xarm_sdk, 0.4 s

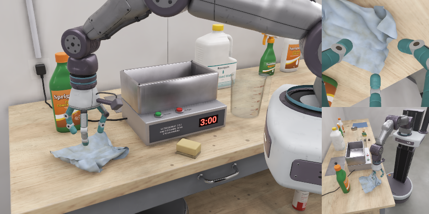R 563 13 104, 6 0 -100, 52 85 3, 60, tips 0 -37 123, 32 18 123, -32 18 123. Camera 165 571 461, 31 -86 -40, -94 -34 -1
arm.set_servo_cartesian([563.2, 13.1, 103.6, 178.0, 3.2, 148.3])
arm.set_gripper_position(425)
arm.move_thumb(0.0, -36.9, 123.1)
arm.move_index(31.6, 18.2, 123.3)
arm.move_middle(-31.5, 18.2, 123.2)

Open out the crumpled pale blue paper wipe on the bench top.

arm.set_servo_cartesian([534.8, -9.6, 115.0, 180.5, -0.3, 134.8])
arm.set_gripper_position(427)
arm.move_thumb(0.0, -37.1, 123.0)
arm.move_index(32.0, 18.5, 123.2)
arm.move_middle(-32.0, 18.4, 123.1)
